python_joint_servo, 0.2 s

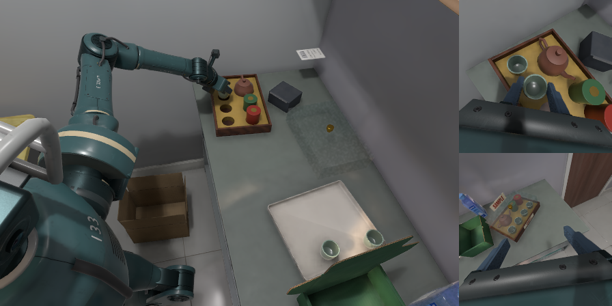R joints -8 89 26 132 -113 66 45, 455 -351 934, 77 2 -63, 3 -100 1, 110. L joints 66 111 -96 87 -116 32 55, 267 778 732, 36 54 -76, 83 -56 0, 46. Torso joints 215. Base. Camera 333 -112 1479, -2 61 -79, 100 7 2
right.servo_j([-0.142, 1.554, 0.448, 2.304, -1.976, 1.144, 0.780])
right.gripper.move(0.110)
left.servo_j([1.160, 1.939, -1.677, 1.516, -2.019, 0.552, 0.963])
left.gripper.move(0.046)
torso.move(0.215)
base.move(0.000, 0.000, 0.000)

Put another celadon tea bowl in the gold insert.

left.servo_j([1.157, 1.917, -1.717, 1.500, -2.052, 0.516, 1.009])
left.gripper.move(0.042)
